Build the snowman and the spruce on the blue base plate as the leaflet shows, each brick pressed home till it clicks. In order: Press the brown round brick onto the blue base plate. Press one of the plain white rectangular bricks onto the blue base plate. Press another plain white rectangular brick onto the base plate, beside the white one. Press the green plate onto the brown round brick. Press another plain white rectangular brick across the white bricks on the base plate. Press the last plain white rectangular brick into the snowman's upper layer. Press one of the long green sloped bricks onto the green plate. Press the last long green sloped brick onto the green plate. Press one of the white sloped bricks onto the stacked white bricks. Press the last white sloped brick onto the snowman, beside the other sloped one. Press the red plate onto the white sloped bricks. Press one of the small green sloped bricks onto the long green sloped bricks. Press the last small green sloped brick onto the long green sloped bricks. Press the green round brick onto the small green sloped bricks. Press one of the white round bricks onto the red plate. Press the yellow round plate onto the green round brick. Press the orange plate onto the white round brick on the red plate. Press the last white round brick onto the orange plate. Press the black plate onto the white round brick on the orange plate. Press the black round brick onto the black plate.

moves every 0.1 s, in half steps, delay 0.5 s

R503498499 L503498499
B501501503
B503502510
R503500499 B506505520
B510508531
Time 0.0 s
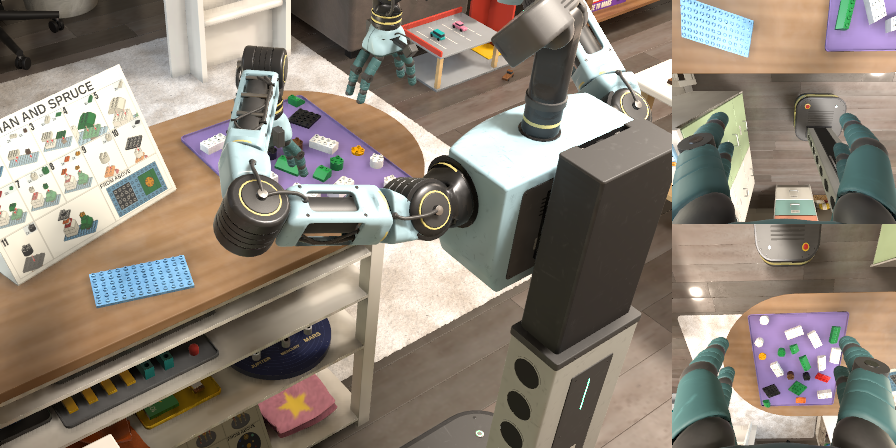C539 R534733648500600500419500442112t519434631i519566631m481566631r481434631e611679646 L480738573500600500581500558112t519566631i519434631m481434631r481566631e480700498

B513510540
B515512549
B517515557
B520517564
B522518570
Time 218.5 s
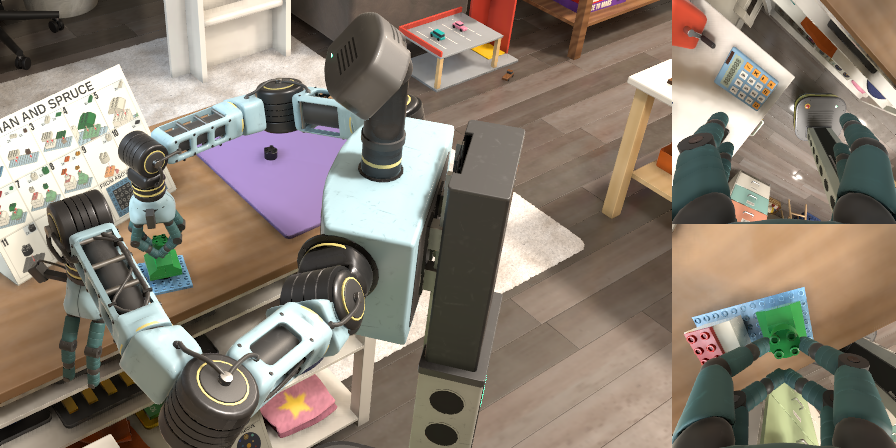C539 R428785579503600502599497511024t519481630i519521631m481505626r481495626e485733626 L428738472500600500528500596112t519566631i519434631m481434631r481566631e475701413

R504514502
R504520502
R503522503
R503522503
hold
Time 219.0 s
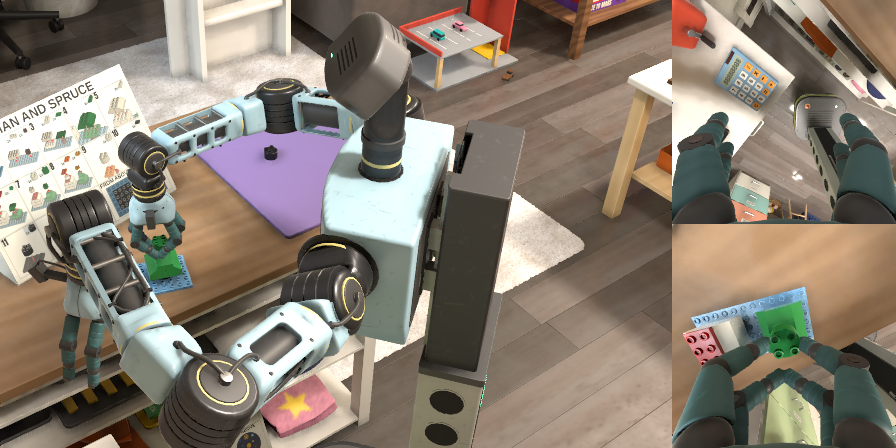C539 R427786579503600502599497511024t519481630i519521631m481505626r481495626e485733626 L428738472500600500528500596112t519566631i519434631m481434631r481566631e475701413

R502510501
R502504501t500530485i500456473
R502502501
R504502502498500499500
hold
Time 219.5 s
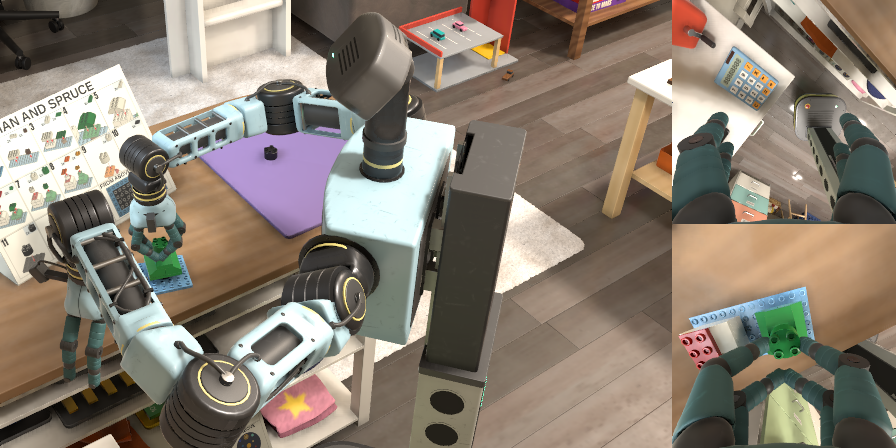C539 R428787579503600503599497511024t519480630i519521631m481505626r481495626e485734625 L429737471500600500528500596112t519566631i519434631m481434631r481566631e475700413

hold
hold
R502500501500500500500
hold
hold
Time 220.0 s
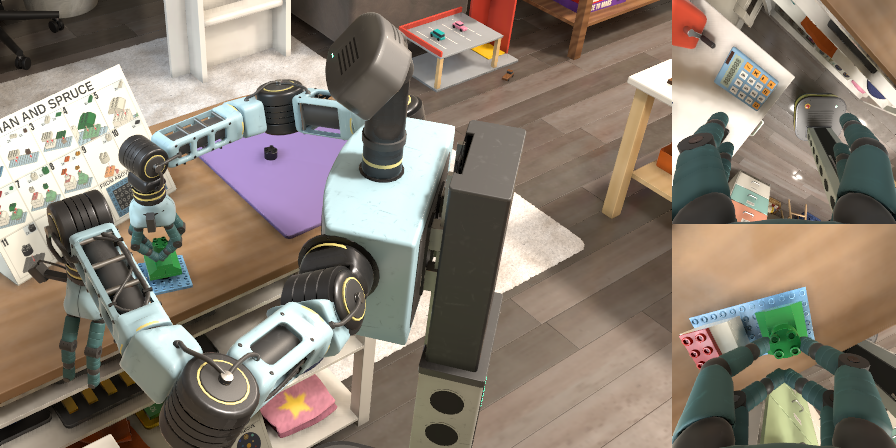C539 R427787579503600503599497511024t519481630i519521631m481505626r481495626e485733625 L428738472500600500528500596112t519566631i519434631m481434631r481566631e475700413

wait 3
Rm500475482r500525482
Rm500476482r500524482
Rt500522491i500466483m500483488r500517488
Rt500507498i500489497m500497497r500503497
Rt500499500i500501500m500505500r500495500
R502500501t500497500i500503500m500507501r500493501
Rt500495500i500505500m500510502r500490502
Rt500491501i500507500m500516504r500483504
Rm500516504r500484504
Rt500497500i500502499m500513503r500487503
Rm500508502
Rr500496501
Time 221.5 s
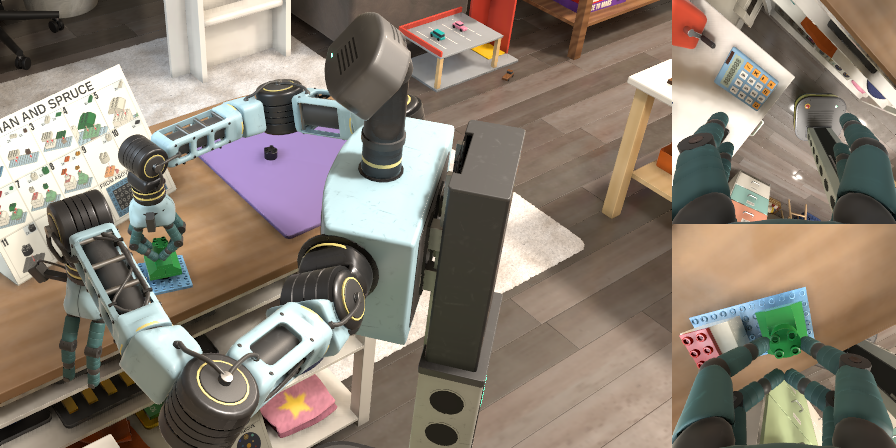C539 R427787578503600503599497511031t519477630i519525632m481511626r481489626e485733625 L428738472500600500528500596112t519566631i519434631m481434631r481566631e475701413

Ri500499500
hold
hold
R504472502t500497500i500503500m500503500r500497500
R508448506498500499500
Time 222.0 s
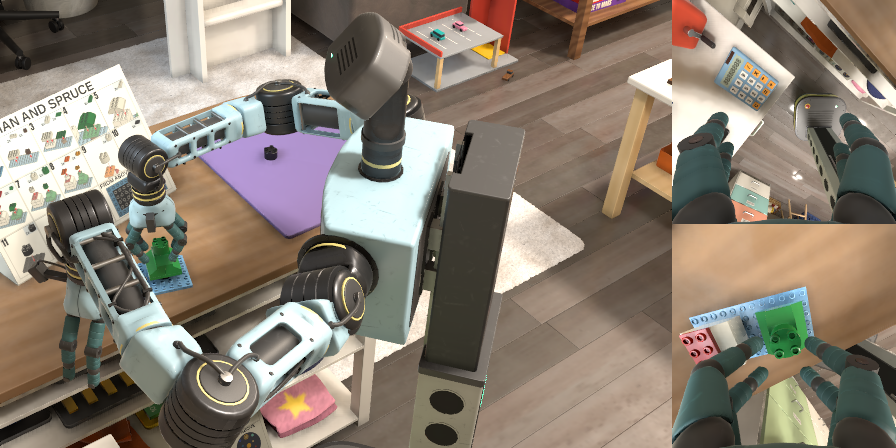C539 R427787578503600503599497511041t519472631i519529631m481528631r481472630e485733625 L428738472500600500528500596112t519566631i519434631m481434631r481566631e475701413

R527436524498504499500
R551440549497510501500
R583452577500514500500
R606464600500518500500
R620476612500522500500
R627486617498524499500
R630492619498524499500
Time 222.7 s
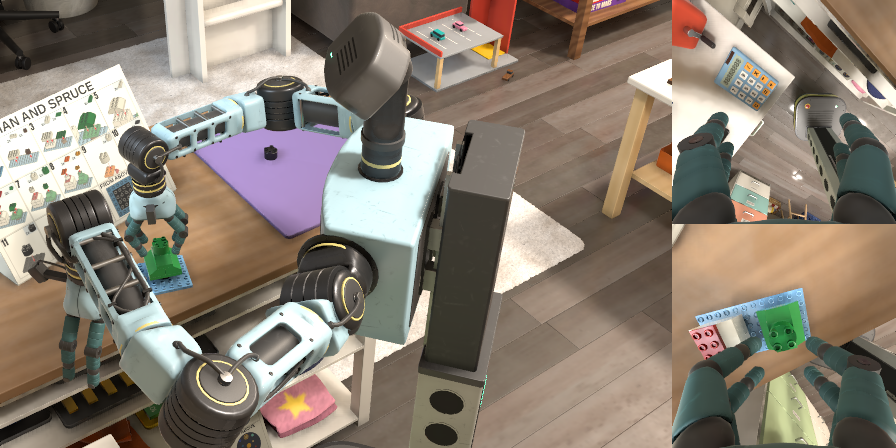C539 R429780580503600502599497510045t519469631i519531631m481531631r481469631e487730629 L428738471500600500528500596112t519566631i519434631m481434631r481566631e475701413

R630496619499524497500
R632498620501522498500
R632500620501522498500
R632500620501522498500
R632500620501524498500
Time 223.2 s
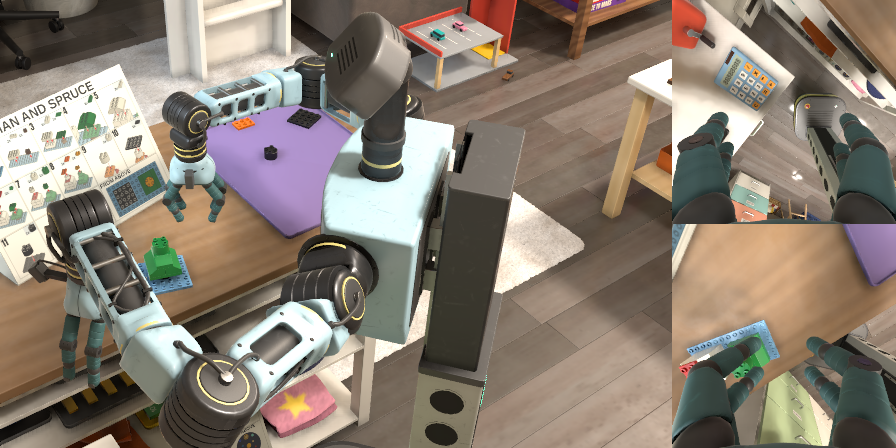C539 R452774602501600501600499496046t519469631i519531631m481531631r481469631e511728648 L428737472500600500528500596112t519566631i519434631m481434631r481566631e475701413

R630500619501524498500
R630498619500524500500e665436451
R630498619500524500500
R630498619500524500500
R631500617500524500500
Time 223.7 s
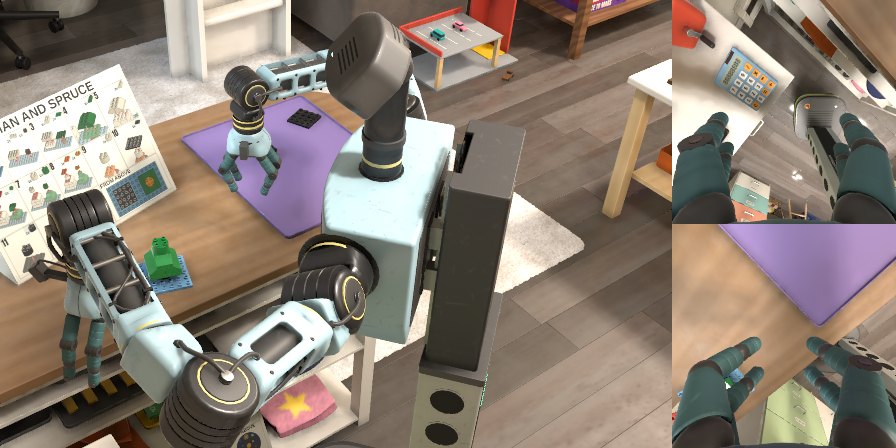C539 R474774623501600501598499482046t519469631i519531631m481531631r481469631e547719654 L429737472500600500528500596112t519566631i519434631m481434631r481566631e475700413

R629500618500524500500
R628508615500524500500
R626522615502522501500e558482444
R622546609502522501500e538494461
R614570601503520499500e522504479
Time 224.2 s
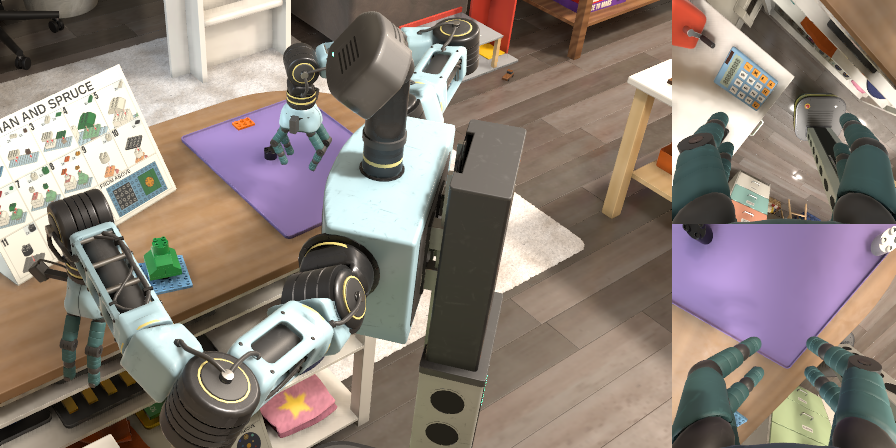C539 R501774648501600500594499465046t519469631i519531631m481531631r481469631e576707642 L429737472500600500528500596112t519566631i519434631m481434631r481566631e475700413

R595586585503516499500e506510496
R574592567503512499500e497516507
R551582545503508499500
R532566528503506499500
R516546513
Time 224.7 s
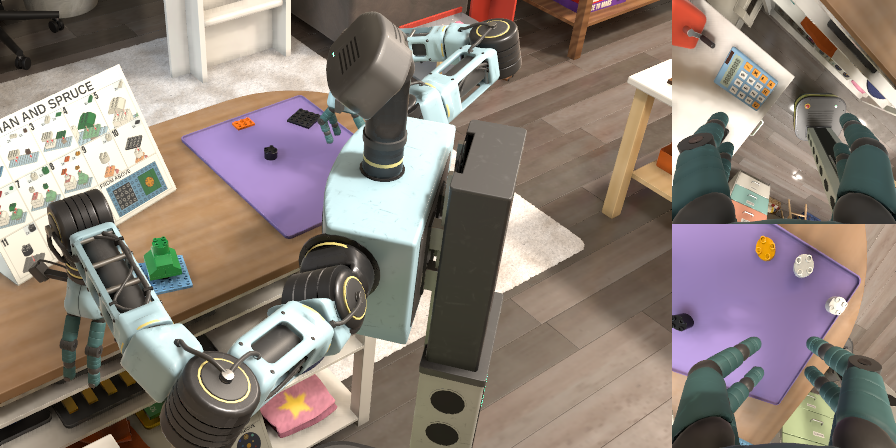C539 R523778668499600499588500453046t519469631i519531631m481531631r481469631e587704632 L429737472500600500528500596112t519566631i519434631m481434631r481566631e475700413

R507528505
hold
hold
hold
R501500498
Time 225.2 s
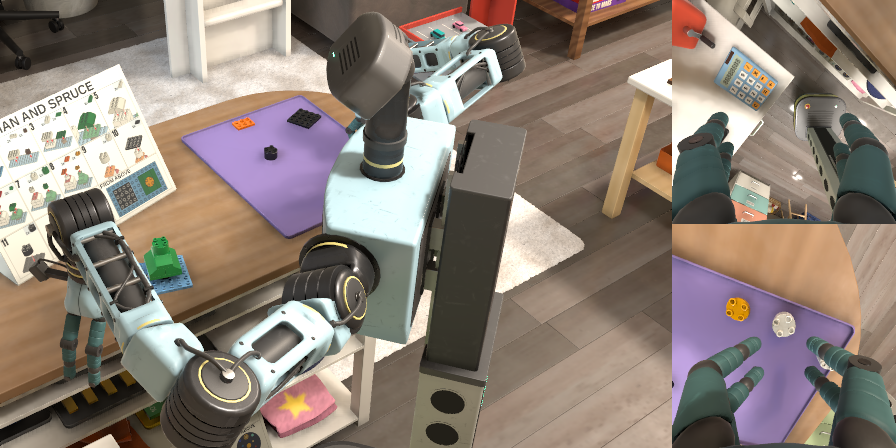C539 R535794680500600499584500446046t519469631i519531631m481531631r481469631e586706634 L429737472500600500528500596112t519566631i519434631m481434631r481566631e474700413

hold
hold
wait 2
R499498497
hold
hold
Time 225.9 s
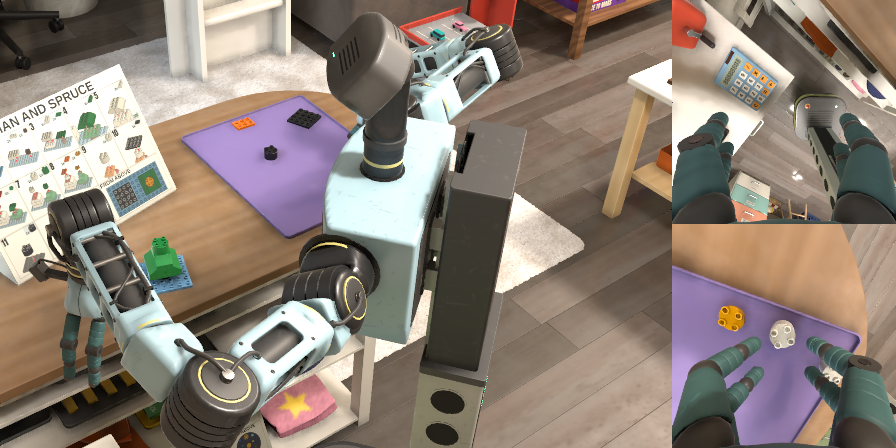C539 R535797680500600500584500446046t519469631i519531631m481531631r481469631e586706635 L429737472500600500528500596112t519566631i519434631m481434631r481566631e474700413

R501500498
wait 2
R501516498t500503500i500495500m500495500r500505500
R500530500t500513498i500480496m500480496r500520496
R500536500t500505500i500491499m500491499r500509499
R500532500t500515496i500477493m500477493r500522493
R500520500t500495501i500509502m500509502r500491502
Rt500494501i500511502
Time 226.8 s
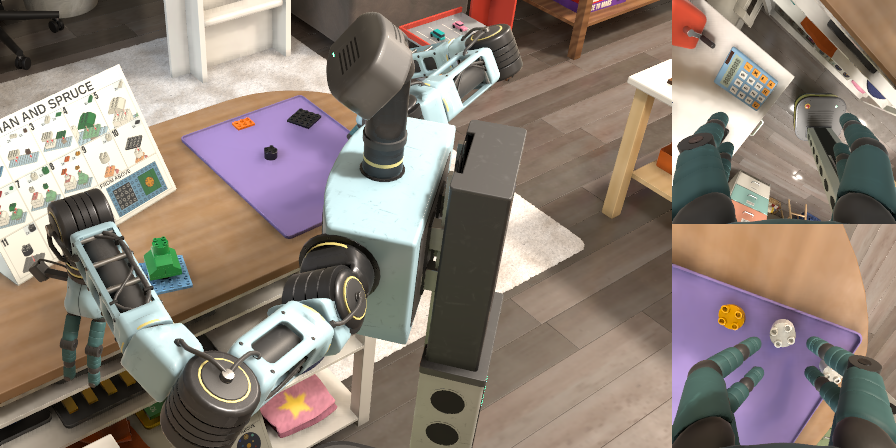C539 R535797680500600500584500446045t519469631i519531631m481531631r481470631e585706635 L429737472500600500528500596112t519566631i519434631m481434631r481566631e474700413

Rt500492502i500513503
Rt500496501i500508501
Rt500499500i500502500
Rt500501500i500499500m500501500
Ri500498500
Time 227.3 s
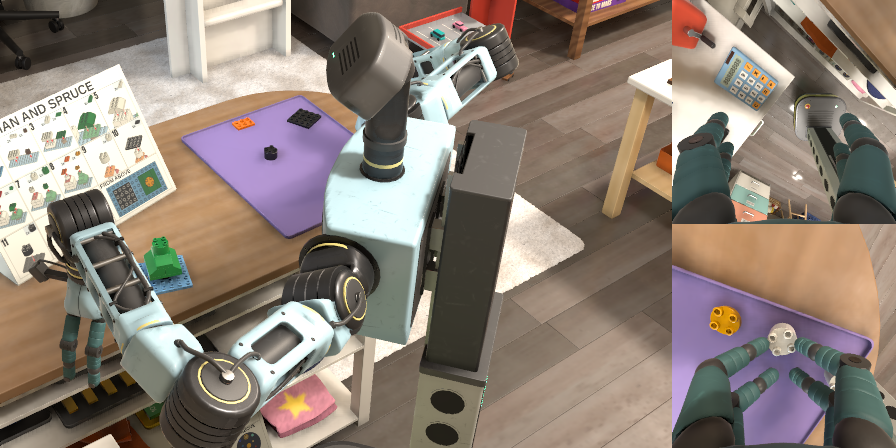C539 R535803680500600500584500446036t519473630i519525631m481524630r481477630e584707637 L429738472500600500528500596112t519566631i519434631m481434631r481566631e475700413

hold
Rt500511500i500489500m500488500r500512500
Rt500512500i500488500
Rt500512500i500488500m500488500r500512500
Rt500507497i500488496m500490496r500510496
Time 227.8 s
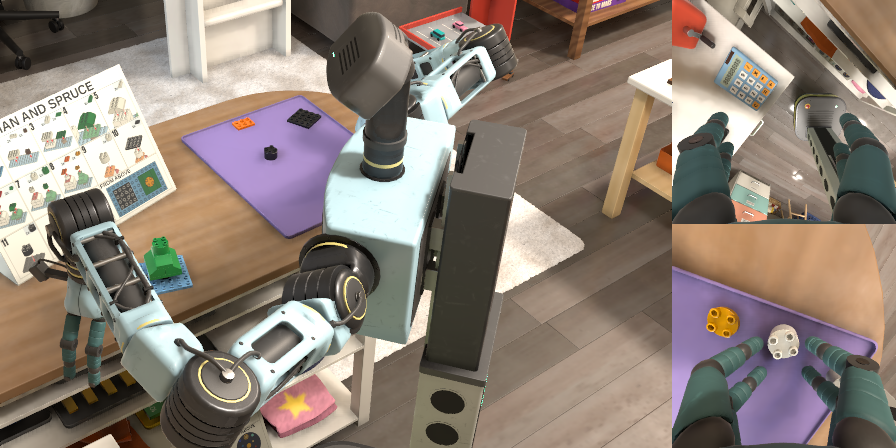C539 R535803680500600500584500446041t519472631i519529631m481528631r481472631e583708637 L429737472500600500528500596112t519566631i519434631m481434631r481566631e474700414

Rt500518492i500471486m500477488r500523488
Rt500527485i500458473m500466477r500534477
R501484498i500458473
R501456498t499530484i500456471m500474482r500526482
R495428491t499530485e523486477
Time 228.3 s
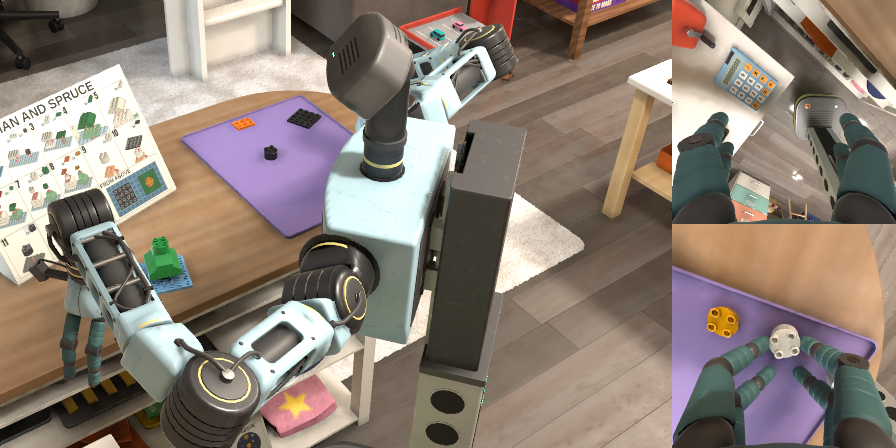C539 R535803680500600500584500446026t519480631i519522632m481513629r481487630e583708637 L429737472500600500528500596112t519566631i519434631m481434631r481566631e474700413

R483408482500496500500e523484475
R461398464500494500500e520488478
R435394443500490500500
R410402424500486500500
R393418408500482500500
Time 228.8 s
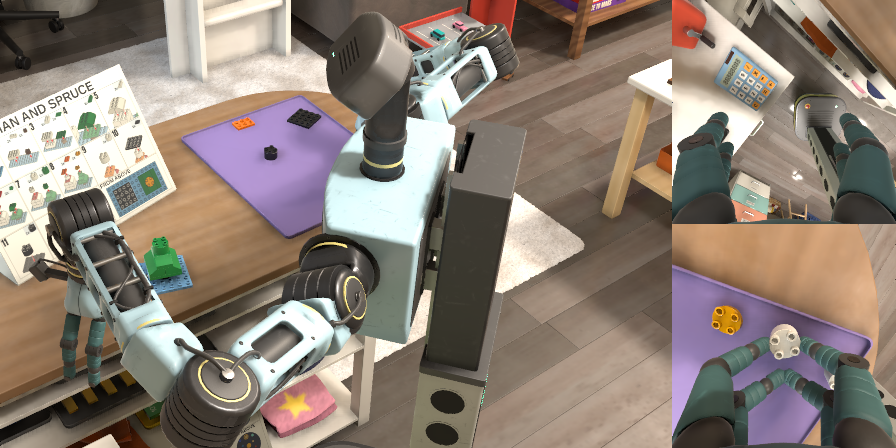C539 R534796679500600500584500446024t518481630i519521631m481505625r481495625e585706635 L429737472500600500528500596112t519566631i519434631m481434631r481566631e474700414

R380442396498480499500
R375466390498480499500
R370484386498480499500e428532565
R369494383497480501500
R366498384499478502500
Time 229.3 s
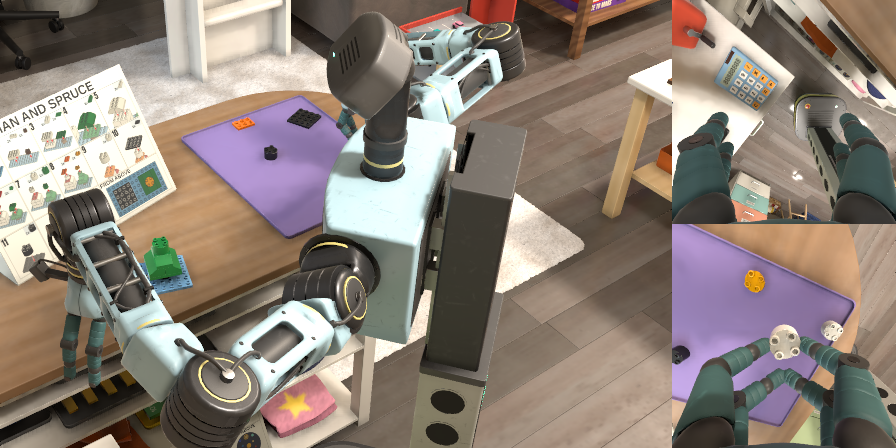C539 R522779669500600501587501451024t518481630i519521631m481505626r481495626e586704633 L429737472500600500528500596112t519566631i519434631m481434631r481566631e474700414

R368500385499478502500
R368500385499480502500
R369498383499480502500
R369498383499480502500
R369498383499480502500
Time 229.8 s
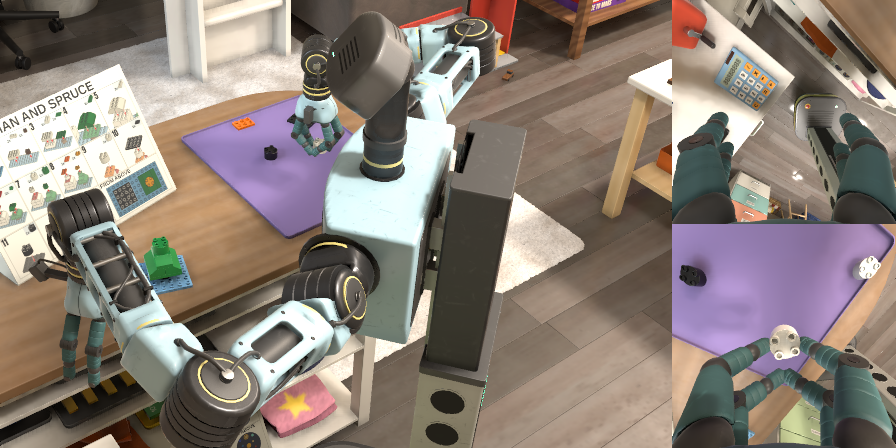C539 R496775648501600500593499464024t518481630i519521631m481505626r481495626e572709645 L429737472500600500528500596112t519566631i519434631m481434631r481566631e474700413

R369498383499480502500
R369498383499480502500e325544473
R368498385499480502500
R368498385499478502500t501529486i499456471
R368498385498480504500i499456471
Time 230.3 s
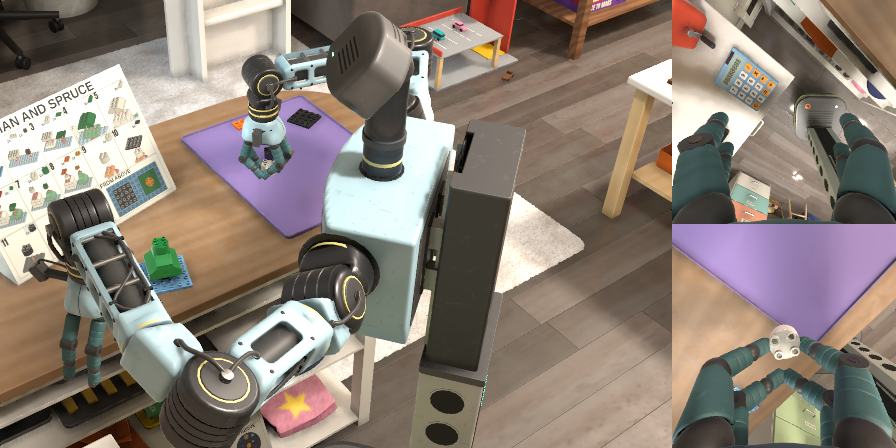C539 R468775624501600501598499478024t518481630i519521631m481505626r481495626e541721654 L428737472500600500528500596112t519566631i519434631m481434631r481566631e475700413

R368498385500480504500i499456471
R368500385500480504500i499456471
R368502385501478503500i499456471
R373506389501480503500i499456471
R376510392500480504500i499456471
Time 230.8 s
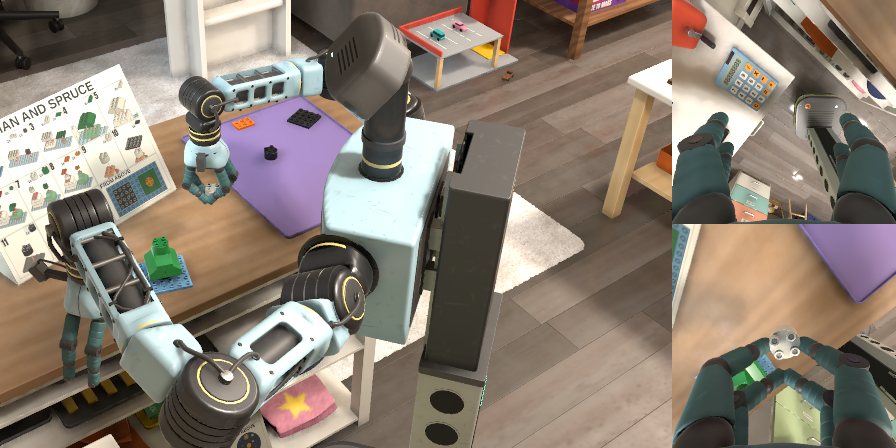C539 R442775602502600500600498492024t519481630i519521631m481505626r481495626e507728646 L428737472500600500528500596112t519566631i519434631m481434631r481566631e475701413

R390514405500482504500i499455471
R407518421500484504500i499455471
R434522445i499455471
R460524471i499455471
R482522491i499455471
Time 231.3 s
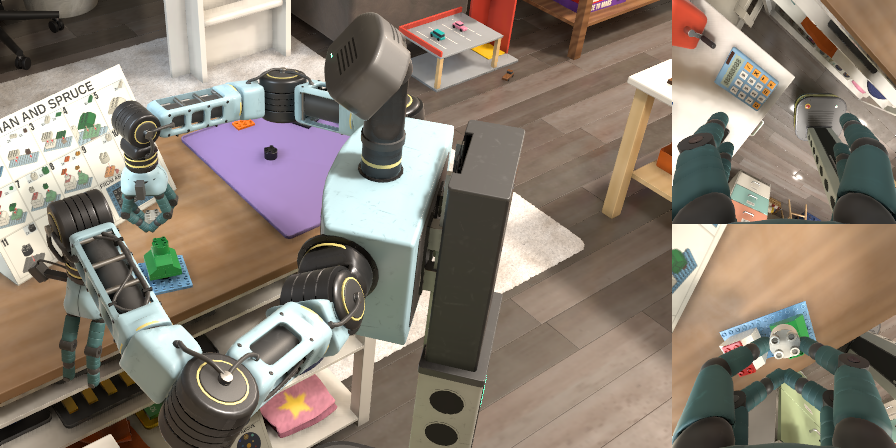C539 R416776579502600500600498505024t519481630i519521631m481505626r481495626e482728623 L428738472500600500528500596112t519566631i519434631m481434631r481566631e475701413

Ri499455471
Ri499455471
R501502503i499455471
R502500501499500502500i499455470
Ri499455470
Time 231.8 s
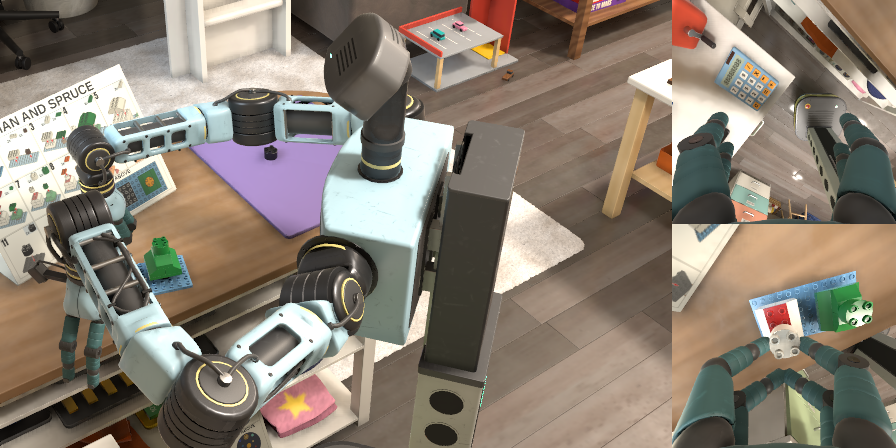C539 R405780570501600500599499511024t519481630i519521631m481505626r481495626e473727605 L428738471500600500528500596112t519566631i519434631m481434631r481566631e475701413

Ri499455470
R503506503500498500500i499455470
R502516501500496496500i499455470
R502524501i499455470
R503522499
R503514499501498498500
R502508501
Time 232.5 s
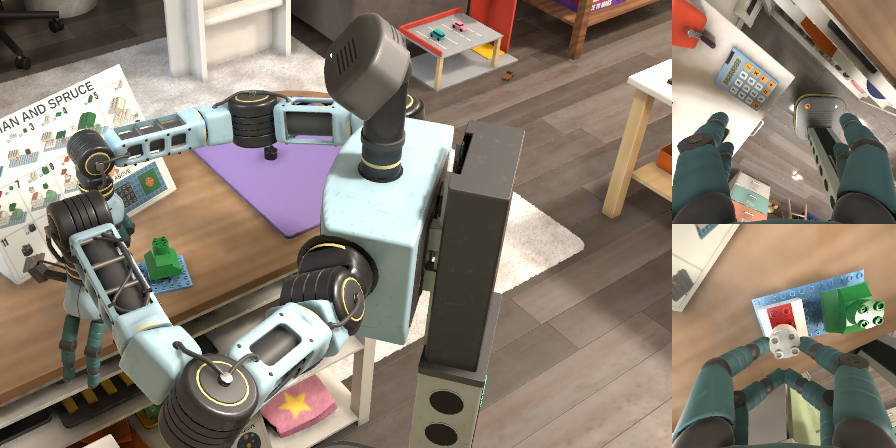C539 R405781570500600500599500511024t519481630i519521631m481505626r481495626e474727605 L428738472500600500528500596112t519566631i519434631m481434631r481566631e475701413

hold
hold
R504500502
hold
hold
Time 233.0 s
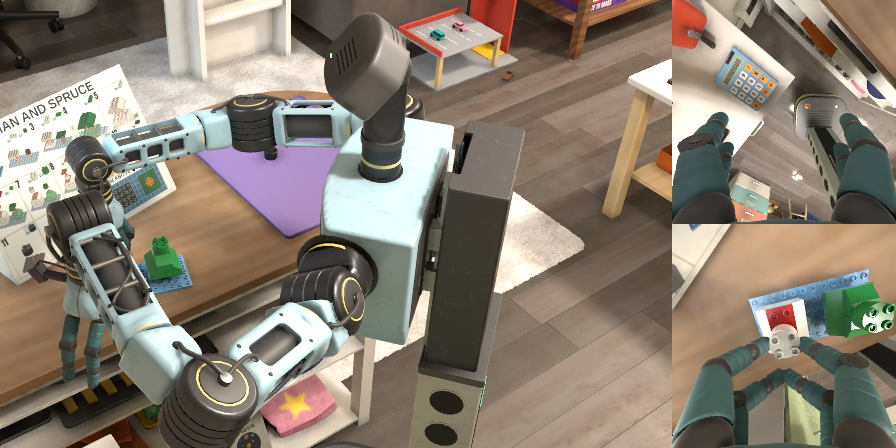C539 R405785570503600500599497513024t519481630i519521631m481505626r481495626e473729602 L428738472500600500528500596112t519566631i519434631m481434631r481566631e475701413

hold
hold
hold
R505498504
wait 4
R504500502
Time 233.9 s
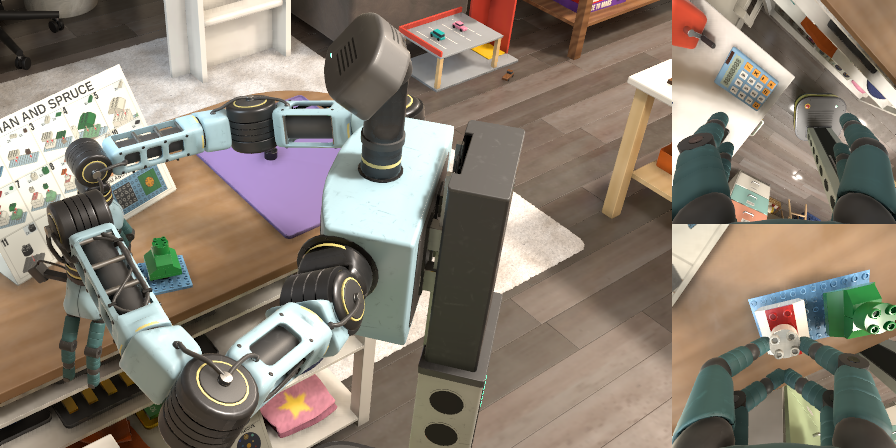C539 R405785570503600500599497513024t519481630i519521631m481505626r481495626e473729602 L428738472500600500528500596112t519566631i519434631m481434631r481566631e475701413

R504502502
R504506502
R504508502
R504510502
R503514503
R503518503
R503522503
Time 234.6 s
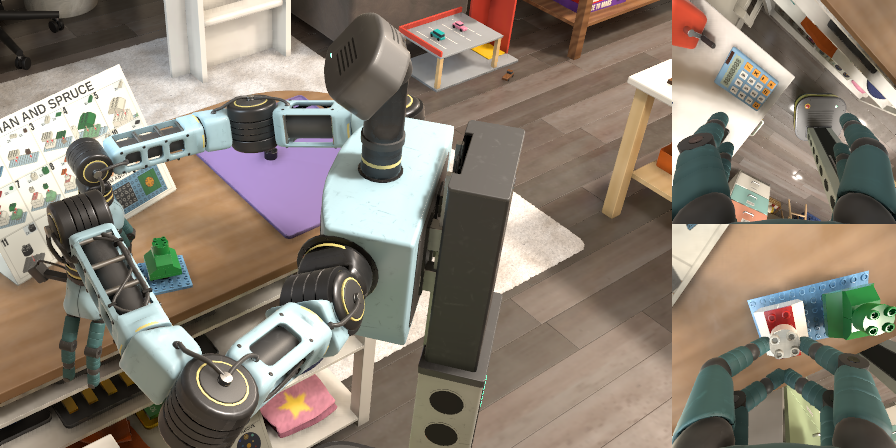C539 R405786570503600500599497513024t519481630i519521631m481505626r481495626e473729603 L428738472500600500528500596112t519566631i519434631m481434631r481566631e475701413

R503522503
R503516503
R503510503t499530485i500456472
R503504503
R503502503
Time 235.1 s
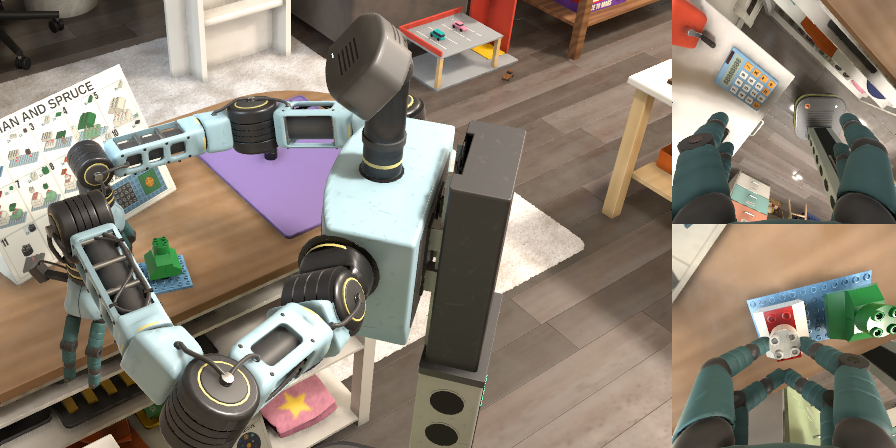C539 R405787570502600501599498513024t519481630i519521631m481505626r481495626e473730603 L429737471500600500528500596112t519566631i519434631m481434631r481566631e475700413

hold
R504502502
hold
hold
R502498501500500500500
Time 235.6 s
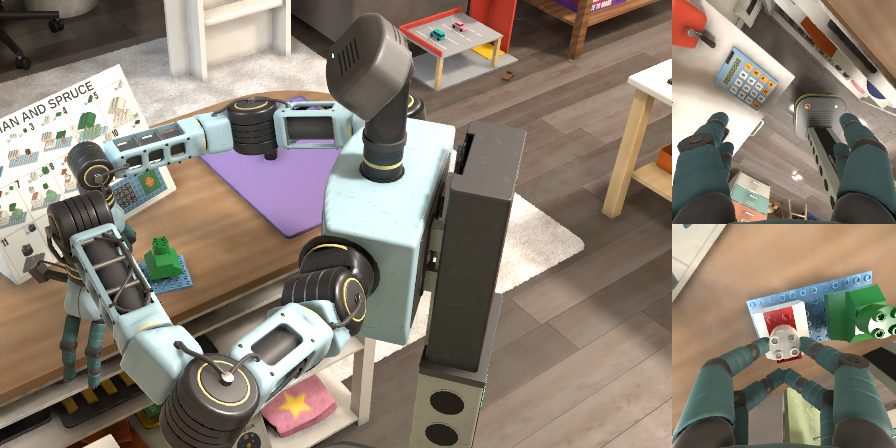C539 R405787571502600501599497513024t518481630i519521631m481505626r481495626e473730602 L428738472500600500528500596112t519566631i519434631m481434631r481566631e475700413

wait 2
R504500502
Rt500519492i500470486m500483490r500517490
Rt500503499i500495499m500497499r500503499
Rt500498500i500502500m500502500r500498500
Rt500497500i500504500m500505500r500495500
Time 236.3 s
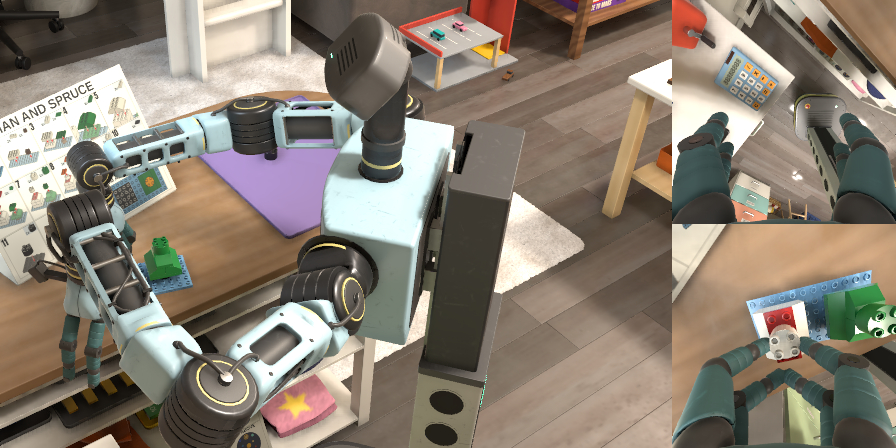C539 R405787571503600501599497513024t518481630i519521631m481505626r481495626e473729602 L428738472500600500528500596112t519566631i519434631m481434631r481566631e475701413

Rt500493500i500507499m500513501r500487501
Rt500491500i500507499m500516503r500484503
Rt500494501i500503500m500515504r500484504
Rt500499500m500511503r500489503
Rt500501500
Rm500504501r500496501
hold
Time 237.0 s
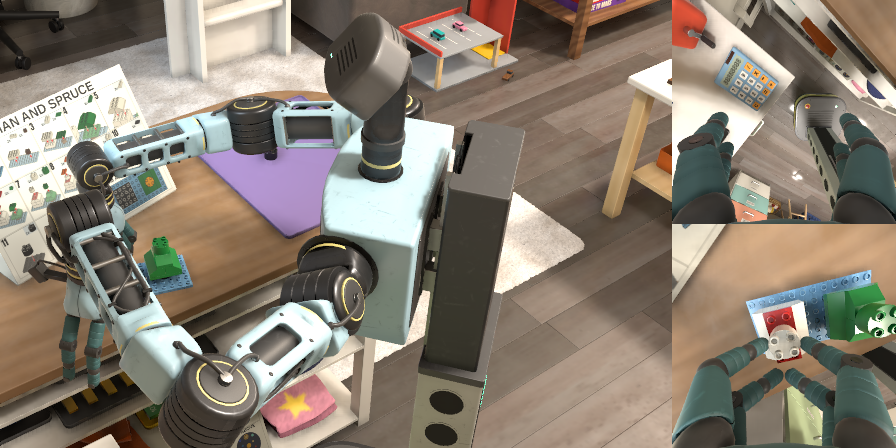C539 R405787571503600501599497513038t518473630i519528631m481516627r481484627e473730603 L428738472500600500528500596112t519566631i519434631m481434631r481566631e475701413

hold
R504486502
R504472502
R504460502
R504456502
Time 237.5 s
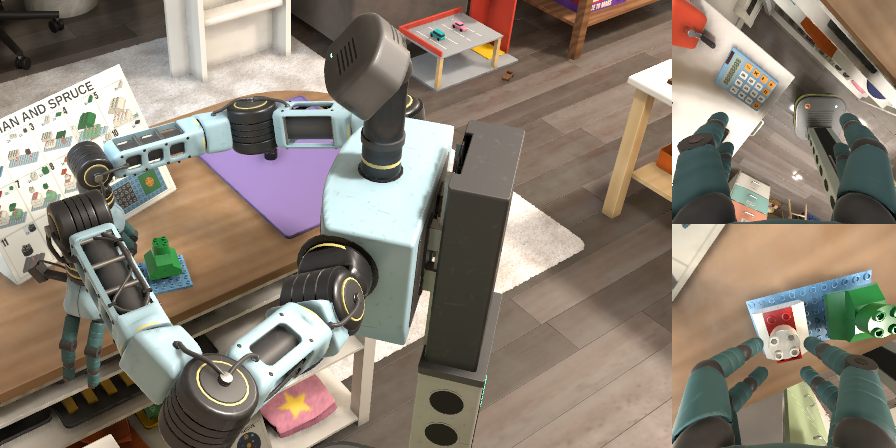C539 R405787571503600501599497513041t518471631i519528631m481527631r481473631e473730603 L428738472500600500528500596112t519566631i519434631m481434631r481566631e475701413

R504466502
hold
hold
R502496501498500499500
hold
hold
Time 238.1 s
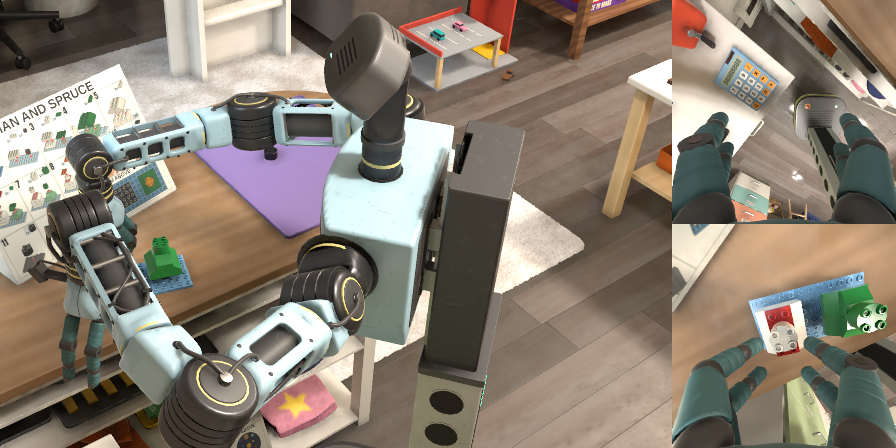C539 R405781571502600501599498513041t518471631i519528631m481527631r481472631e473727604 L428738472500600500528500596112t519566631i519434631m481434631r481566631e475701413

hold
Rt500500501m500501501
Rt500495502i500505501m500506502r500494502
Rt500483503i500518503m500518503r500482503
Rt500473502i500530502m500530502r500470502
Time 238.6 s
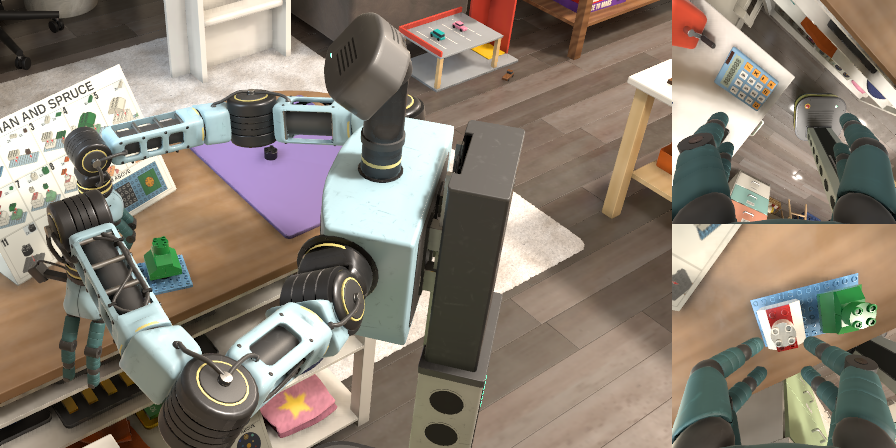C539 R405780571503600500599497513041t518471631i519528631m481527631r481472631e473726604 L428738472500600500528500596112t519566631i519434631m481434631r481566631e475701413

Rt500472499i500532499m500532499r500468499
Rt500478497i500523497m500524497r500476497
Ri500513497
hold
hold
R526486526500506500500t500506500i500495500m500495500r500505500
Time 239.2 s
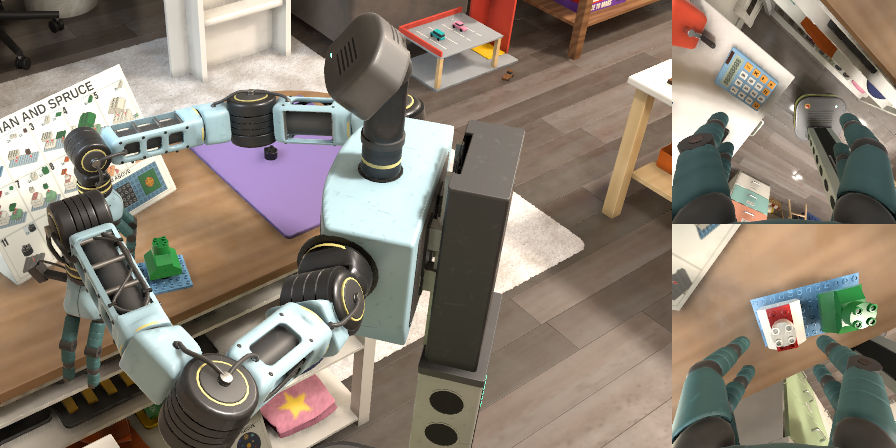C539 R405780571503600500599497513091t518446634i519553634m481553634r481447634e473726604 L428738472500600500528500596112t519566631i519434631m481434631r481566631e475701413

R550472551500512500500t500512500i500488500m500489500r500512500
R579464582499520502500t500512500m500489500r500512500
R600466604500526500500t500511499i500490499m500490499r500511499
R612476618500530500500t500511499i500490499m500490499r500511499
R618484622501532498500t500512494i500489498m500489499r500511496
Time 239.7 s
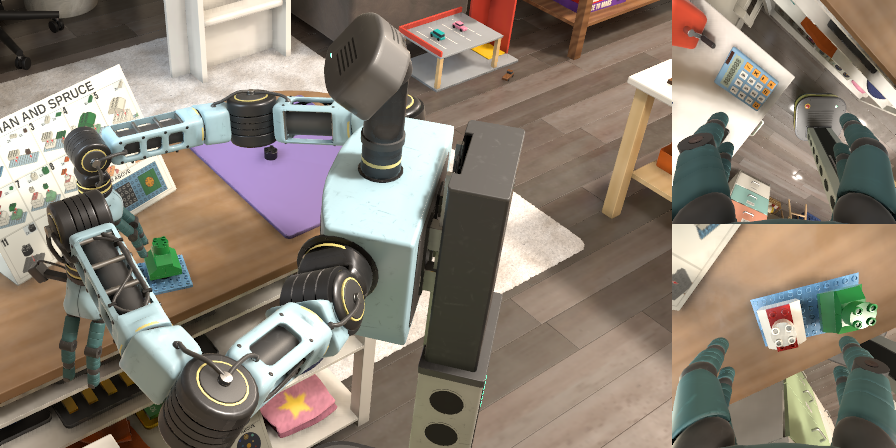C539 R407779572503600500599497512109t518438631i519563632m481563632r481437631e473726605 L428738471500600500528500596112t519566631i519434631m481434631r481566631e475701413

R622492624501534498500t500514487i500488491m500488492r500512489
R624496625501534498500t500516483i500486486m500487487r500517483
R623498627499534497500t500513486i500484483m500484483r500515484
R623500627499534497500t500509490i500487486m500487485r500512487
R621500626499534497500t500503496i500491490m500490489r500505495
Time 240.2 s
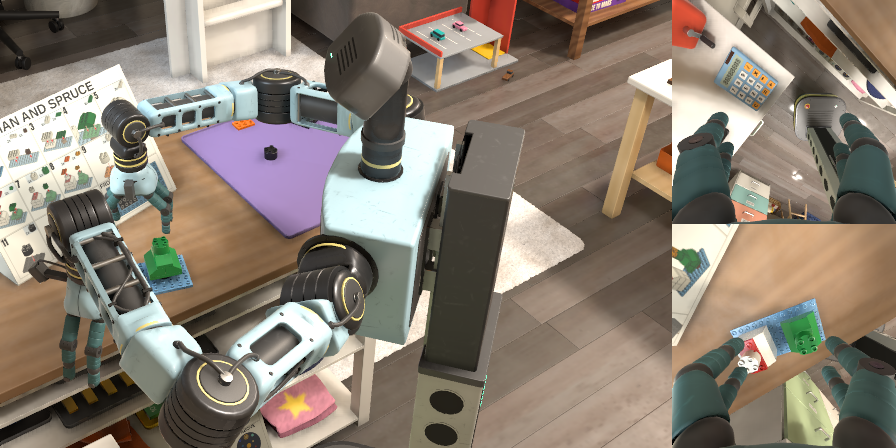C539 R425774592501600500600499494072t518458628i519546630m481547631r481455629e487727630 L428737472500600500528500596112t519566631i519434631m481434631r481566631e475701413

R622498624501532498500t500502498i500497496m500496496r500503497
R622498624501532498500i500498497m500497497r500502498
R622498624501534498500t500503498i500496499m500496499r500505498
R622498624501534498500t500500499i500499499m500499499r500501499
R622500624501534498500
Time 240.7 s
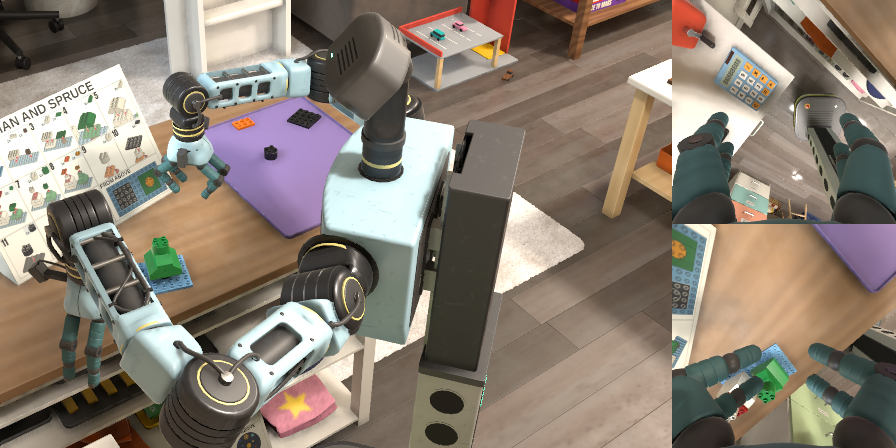C539 R446774614500600499596500474037t518474610i519527612m481528612r481473612e514727649 L428737472500600500528500596112t519566631i519434631m481434631r481566631e475701413

R622498624501534498500t500499501
R620498623501532498500
R620498623501532498500
R620498623501532498500e604460463
R621498621503534499500e590470461
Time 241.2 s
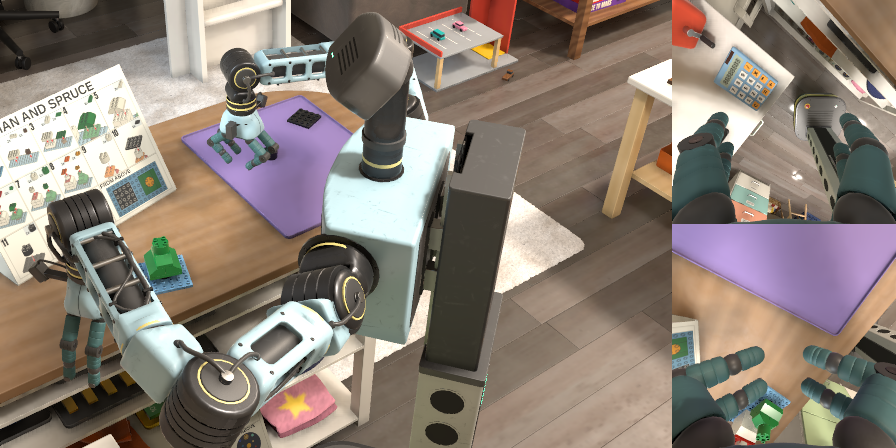C539 R469774638500600499588500453033t518475609i519525610m481525610r481475610e544720654 L429737472500600500528500596112t519566631i519434631m481434631r481566631e475701413

R618500622503534499500e576476462
R619510621503534499500
R615526619503532499500
R610550610503530499500
R601572602503528499500
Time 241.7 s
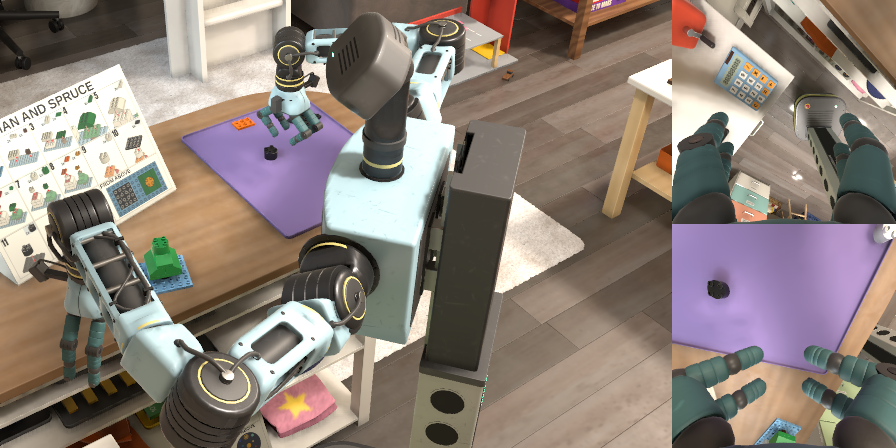C539 R494774664500600499574499433034t518475610i519525610m481525610r481475610e566711648 L429737472500600500528500596112t519566631i519434631m481434631r481566631e475700413

R586588585503524499500
R568592567503518499500
R546582545503512499500
R530566527
R516544513
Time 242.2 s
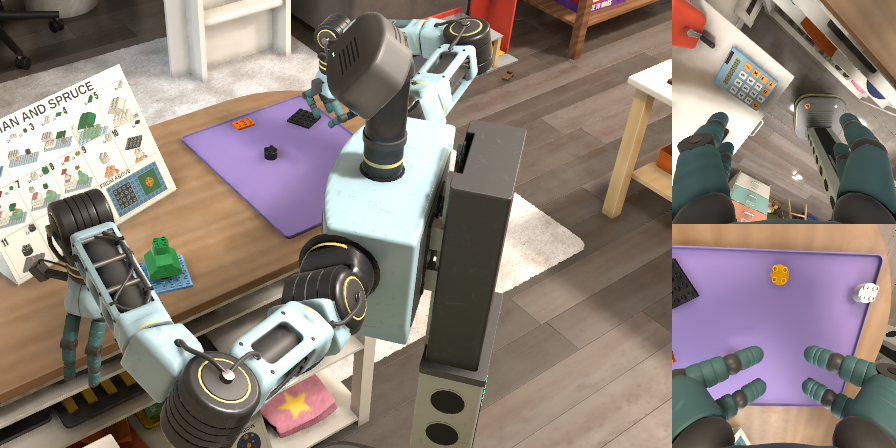C539 R513780685500600499560499420034t518475610i519525610m481525610r481475610e575708643 L429737472500600500528500596112t519566631i519434631m481434631r481566631e475700413

R507526505502502501500
hold
hold
R501502498
hold
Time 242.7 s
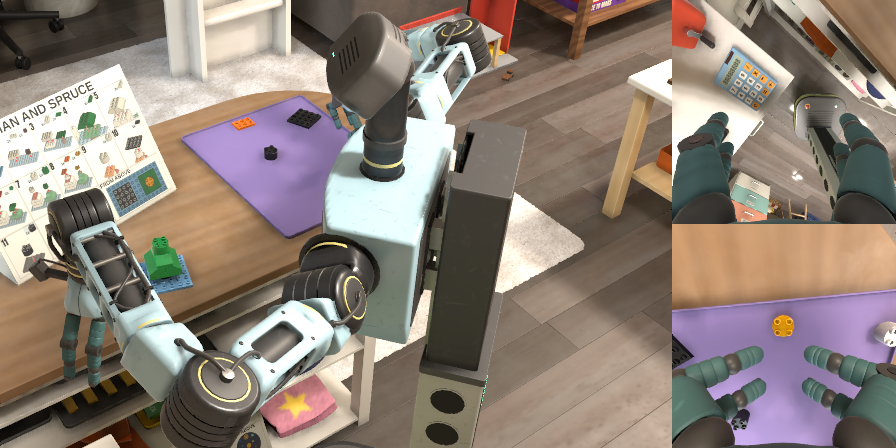C539 R522795694500600499553499415034t518475610i519525610m481525610r481475610e572709645 L429737472500600500528500596112t519566631i519434631m481434631r481566631e474700413

hold
hold
hold
hold
R502498496
